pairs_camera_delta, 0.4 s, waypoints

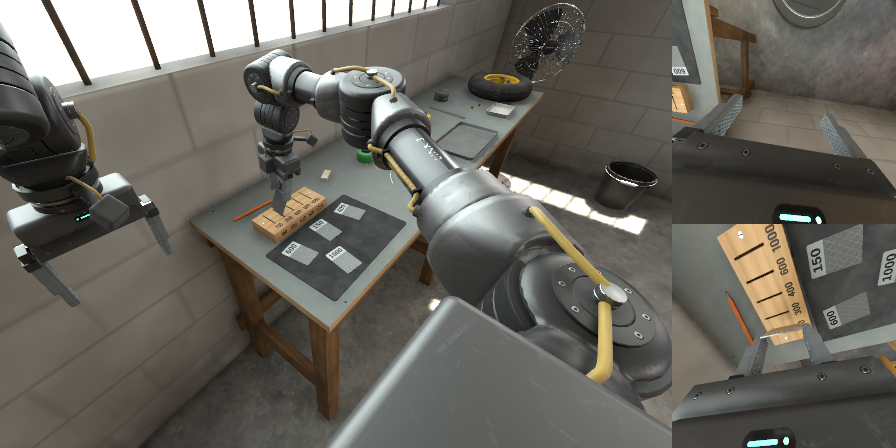R -145 -87 797, -10 71 69, 67 56 -48, 50. L -293 61 419, 0 75 66, -68 48 -55, 110. Camera 585, 0 -75 -66

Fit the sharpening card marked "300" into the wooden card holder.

R: position x=-21 y=-1 z=+7 rotation rx=+10.3 ry=+7.0 rz=-16.6 grip=-10 | L: position x=+0 y=+0 z=+0 rotation rx=+0.0 ry=+0.0 rz=+0.0
